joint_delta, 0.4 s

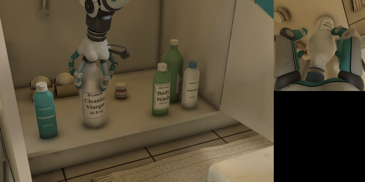R joints -20 47 70 0 47 -72, 749 251 297, 26 9 -96, -5 100 9, 110, tips 0 -63 146, 60 -19 147, 37 51 147, -36 51 147, -60 -19 147. Torso joints 6. Camera -116 456 657, 83 -36 -42, -39 -92 1

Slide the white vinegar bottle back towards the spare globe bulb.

R501488523504471495496t500504500i497500500m498497500r501498500l504501500
